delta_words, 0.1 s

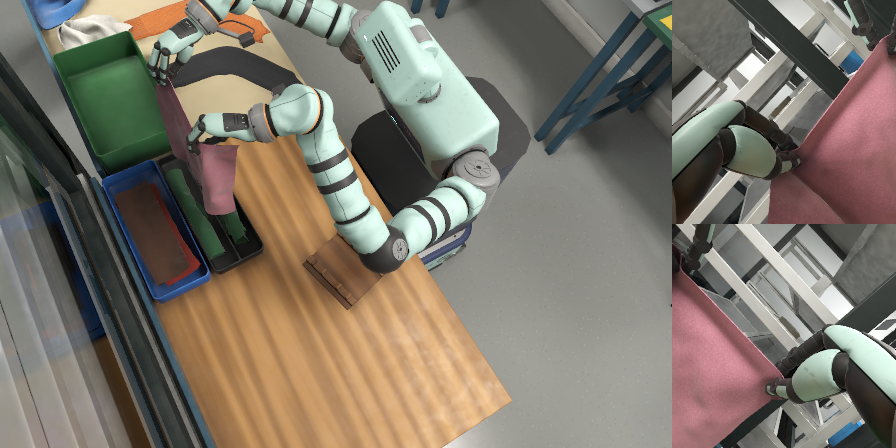R -251 778 624, -39 84 -38, -60 -55 -58, 0, tips 13 33 105, 18 42 105, 4 42 105. L -172 777 483, -56 82 -11, 80 57 15, 0, tips 14 -36 104, 18 -47 106, 4 -42 105. Base. Camera 1938, 8 91 40, 100 -8 0

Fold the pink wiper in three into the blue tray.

R away 1 tipaway 0t503525489i498485493m500491496 L right 2 near 4 tipaway 0t499498499i499505498m500500500 B500500500
